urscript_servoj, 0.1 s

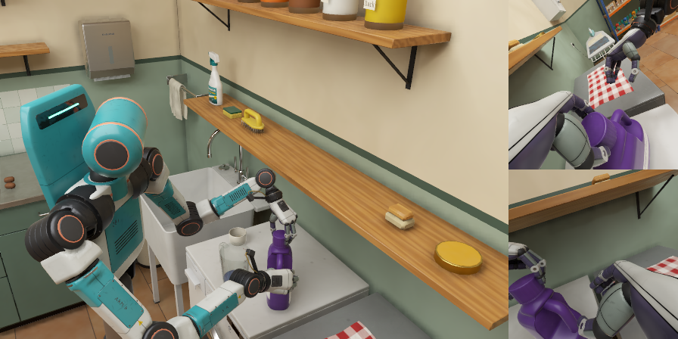R joints 34 2 -68 80 20 -29 80, 439 287 237, -16 81 -57, 98 20 1, 51, tips 15 14 122, 21 81 123, 4 81 123, -12 81 120, -28 83 106. L joints 5 28 33 102 53 -98 -45, 404 439 273, -3 -2 -100, -87 50 2, 49, tips 16 -15 123, 25 -80 123, 7 -79 123, -8 -29 65, -17 -31 57. Torso joints 678. Camera 665 -872 1202, -24 86 -44, 96 27 0
servoj([0.5873, 0.0365, -1.1839, 1.4047, 0.3576, -0.5126, 1.3894]) # right
rq_move(115) # right
set_thumb([0.015, 0.014, 0.122]) # right
set_index([0.021, 0.081, 0.123]) # right
set_middle([0.004, 0.081, 0.123]) # right
set_ring([-0.012, 0.081, 0.120]) # right
set_little([-0.028, 0.083, 0.106]) # right
servoj([0.0856, 0.4871, 0.5762, 1.7803, 0.9334, -1.7064, -0.7786]) # left
rq_move(120) # left
set_thumb([0.016, -0.015, 0.123]) # left
set_index([0.025, -0.080, 0.123]) # left
set_middle([0.007, -0.079, 0.123]) # left
set_ring([-0.008, -0.029, 0.065]) # left
set_little([-0.017, -0.031, 0.057]) # left
set_torso([0.678])

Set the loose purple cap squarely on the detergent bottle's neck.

servoj([0.5830, -0.0291, -1.2197, 1.2817, 0.3184, -0.4484, 1.4138]) # right
rq_move(114) # right
set_index([0.021, 0.080, 0.123]) # right
servoj([0.0886, 0.4909, 0.5775, 1.7866, 0.9375, -1.7159, -0.7699]) # left
rq_move(161) # left
set_thumb([0.020, -0.059, 0.104]) # left
set_index([0.022, -0.054, 0.118]) # left
set_middle([0.006, -0.054, 0.114]) # left
set_ring([-0.008, -0.029, 0.063]) # left
set_little([-0.016, -0.031, 0.058]) # left
